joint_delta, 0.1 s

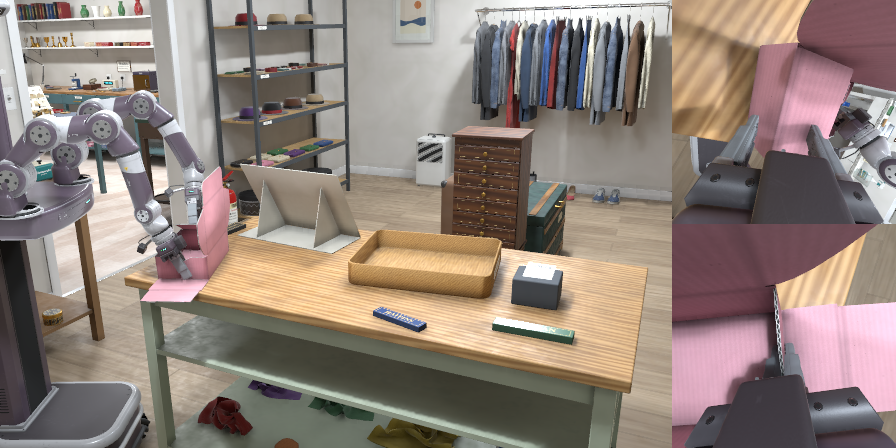R joints -11 41 34 93 19 -14 -10, 511 -121 801, 44 0 -90, 2 -100 1, 6. L joints 11 37 33 84 63 46 -61, 487 124 879, 12 -63 -76, 1 -77 64, 70. Torso joints 708. Base. Camera 1036 -1930 1514, -3 95 -30, 100 3 -2

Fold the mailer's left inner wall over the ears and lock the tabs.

R503501509492472505521494 L458501499500506449528501 B500500500
